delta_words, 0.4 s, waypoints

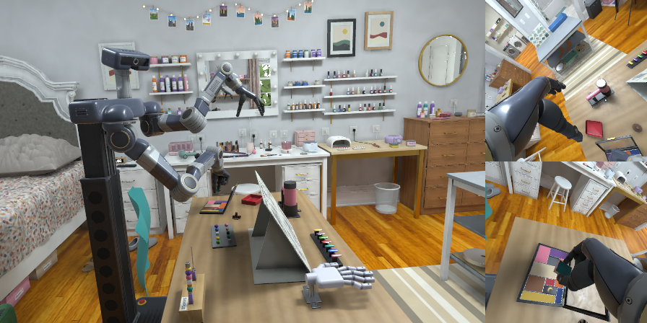R -157 490 1605, -18 98 -2, 36 8 93, 14, tips 15 27 124, 15 66 126, 7 45 63, -10 42 56, -22 41 51. L 30 109 1579, 0 100 0, -100 0 0, 96, tips 15 12 123, 21 -106 124, 4 -106 125, -13 -107 122, -28 -104 102. Base. Camera 595, -1 21 98, 100 5 0

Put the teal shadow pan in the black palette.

R left 3 down 62 away 41 tipaway 1 ccw 12 tipleft 1 close 14t501510498i501490498m500500500r500500500l501499501 L away 1 B500500500
